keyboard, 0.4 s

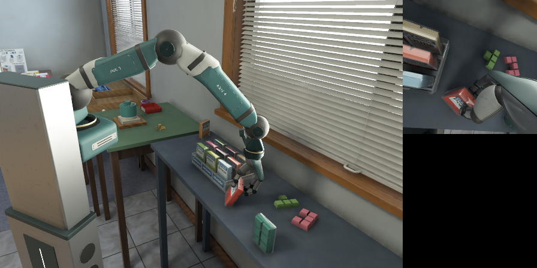R 138 568 857, -62 78 1, 78 62 -1, 20, tips 15 31 123, 21 65 125, 4 65 125. Base. Camera 643, 1 39 92, 100 -2 0

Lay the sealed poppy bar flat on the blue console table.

> d15 f4 w2 e2 l1 z4 thumb -2 -15 4 index 0 12 3 middle 0 7 2
